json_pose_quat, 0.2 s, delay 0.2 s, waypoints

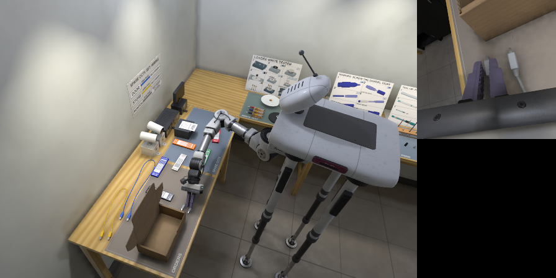R 511 388 43, -22 69 -69, 97 7 -24, 10. Base. Camera 148 1035 1276, 29 -65 -70, -89 -45 6
{"arm": {"position": [0.511, 0.388, 0.043], "rotation": [0.352, -0.659, -0.641, -0.175], "gripper": 0.010}, "base": [0.000, 0.000, 0.000]}

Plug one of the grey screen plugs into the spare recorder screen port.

{"arm": {"position": [0.505, 0.391, 0.031], "rotation": [0.337, -0.653, -0.649, -0.196]}}
